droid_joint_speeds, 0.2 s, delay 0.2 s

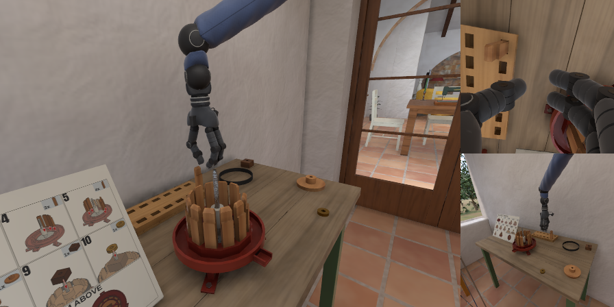R joints 92 57 -121 94 -62 0 -37, 721 -493 174, -2 1 -100, -96 28 2, 26, tips 0 -25 176, 15 24 178, -15 24 178. Torso joints 927. Base. Camera 427 132 418, 30 -90 -31, -95 -30 -5

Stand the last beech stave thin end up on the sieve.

[-0.10, -0.13, 0.03, -0.40, -0.01, 0.19, -0.05, 0.83, 0.000, 0.000, 0.000, 0.000, 0.000, 0.000, 0.000, 0.000, 0.000, 0.000, 0.000, 0.000, 0.00]
